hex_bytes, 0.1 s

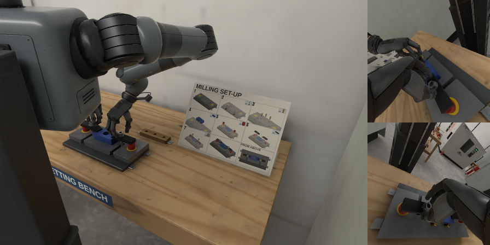R -253 530 859, 0 100 1, -76 1 -64, 33, tips 17 22 124, 26 72 124, 6 72 125, -13 41 66. L -406 528 946, 0 100 1, -79 -1 61, 33, tips 17 -22 123, 26 -72 125, 6 -72 125, -13 -40 67. Base. Camera 637, 1 49 87, 100 -2 0

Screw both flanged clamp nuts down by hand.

7F8803800801803549A668008008008008008008008008008008008008037FC8087F5803602A6D800800800800800800800800800800800800800800800
